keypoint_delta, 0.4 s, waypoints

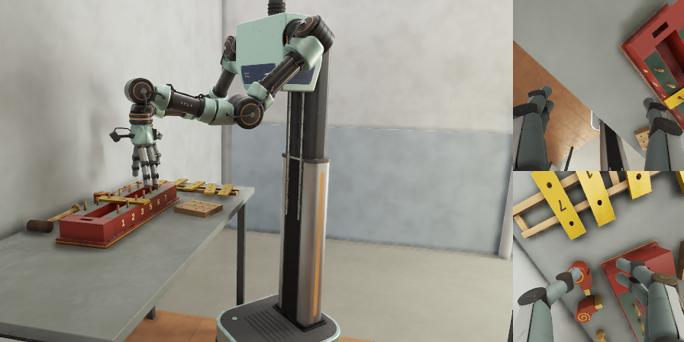R -462 322 1671, 3 100 -1, 83 -3 -55, 50, tips 0 -34 145, 12 33 146, -12 33 146. L -312 241 1069, 0 100 0, -54 0 84, 126, tips 0 75 145, 12 -74 147, -12 -74 147. Base. Camera 1222, 0 20 98, 100 -2 0

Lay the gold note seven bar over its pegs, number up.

R501519627485501475515501527t500500500i500500500m500499500 L500500500500500500500500500 B500500500
